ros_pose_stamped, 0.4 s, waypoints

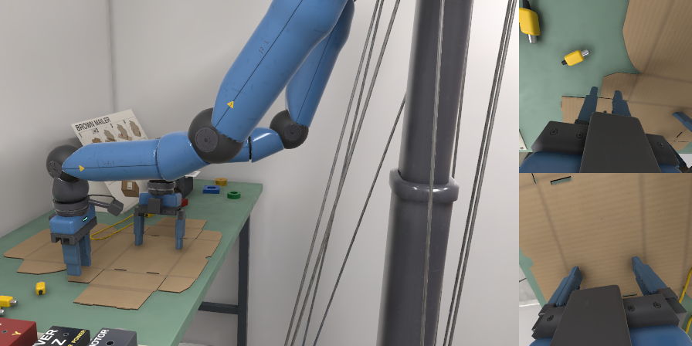R 480 -72 17, 0 17 -99, 100 0 0, 94. L 578 135 39, 1 -9 -100, 0 -100 9, 30. Base. Camera 73 984 478, 14 -96 -24, -99 -15 3
right_pose: {position: {x: 0.4803, y: -0.0721, z: 0.0167}, orientation: {x: -0.703, y: -0.706, z: -0.059, w: 0.059}}
right_gripper: {position: 0.0940}
left_pose: {position: {x: 0.5777, y: 0.1348, z: 0.0392}, orientation: {x: 0.999, y: 0.001, z: 0.003, w: 0.043}}
left_gripper: {position: 0.0297}
base: {forward: 0.0000, left: 0.0000, turn_left: 0.000}

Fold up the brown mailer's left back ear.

right_pose: {position: {x: 0.4803, y: -0.0721, z: 0.0048}, orientation: {x: -0.703, y: -0.705, z: -0.063, w: 0.061}}
left_pose: {position: {x: 0.5791, y: 0.1279, z: 0.0117}, orientation: {x: 0.999, y: 0.000, z: 0.001, w: 0.043}}
base: {forward: -0.0001, left: 0.0000, turn_left: 0.000}
